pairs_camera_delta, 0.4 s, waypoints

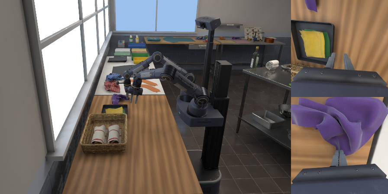R -169 5 2246, -2 92 39, -18 -38 91, 2. L -98 38 1953, -19 91 38, 98 15 14, 27. Base. Camera 905, 2 -92 -39

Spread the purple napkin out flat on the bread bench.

R: position x=+32 y=-3 z=-12 rotation rx=+0.1 ry=-3.3 rz=-1.5 grip=+2 | L: position x=+0 y=+0 z=+0 | base forward=+0 left=+0 turn_left=+0.0
